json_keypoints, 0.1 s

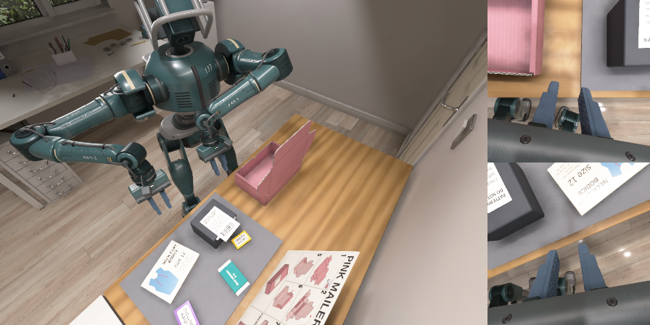R 405 -311 950, 34 2 -94, 7 -100 0, 26. L 382 -71 950, 33 2 -94, 6 -100 0, 26. Base. Camera 875 -311 1621, -53 37 -76, 58 81 -1
{"right": {"points": [364.3, -314.3, 1063.2, 403.2, -288.5, 950.3, 406.2, -334.2, 950.3]}, "left": {"points": [343.0, -73.5, 1063.3, 383.9, -94.3, 950.1, 381.1, -48.0, 950.0]}, "base": [0.0, 0.0, 0.000]}

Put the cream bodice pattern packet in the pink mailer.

{"right": {"points": [363.9, -314.4, 1063.3, 402.9, -288.6, 950.4, 405.9, -334.3, 950.3]}, "left": {"points": [342.9, -73.9, 1063.4, 383.8, -94.7, 950.1, 381.0, -48.4, 950.1]}, "base": [7.1, -27.6, -0.016]}
